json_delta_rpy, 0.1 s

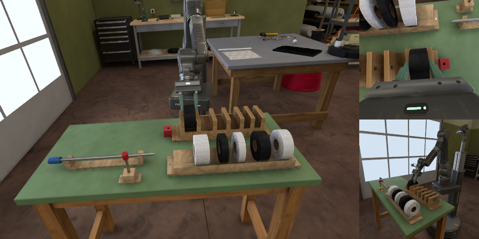R 528 72 133, 49 12 -87, 26 -97 0, 50. Base. Camera 1356 231 580, -83 -21 -51, -21 98 -5

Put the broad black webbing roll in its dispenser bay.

{"arm": {"position": {"x": 0.4, "y": 0.0, "z": -4.5}, "grip": 0.36}}
